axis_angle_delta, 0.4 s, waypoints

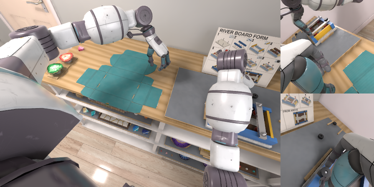R 698 -118 111, 0 1 -100, 48 -88 0, 16, tips 22 31 153, 23 81 154, 9 56 79. L 641 280 145, 0 0 -100, 0 100 0, 34, tips 21 -31 154, 30 -85 155, 5 -85 155. Base. Camera 107 40 676, 49 32 -81, 55 -84 0

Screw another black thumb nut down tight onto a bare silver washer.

right position: 0.5 -0.8 2.5; gripper: 3.3; thumb: 0.0 -1.0 0.0; index: -0.1 1.3 0.0; middle: 0.0 -0.2 1.3
left position: 0.0 0.0 0.1; gripper: 3.4; thumb: -0.1 0.1 0.0; index: 0.0 -0.1 0.0; middle: 0.0 0.0 0.0
base: 0.0 0.0 0.0
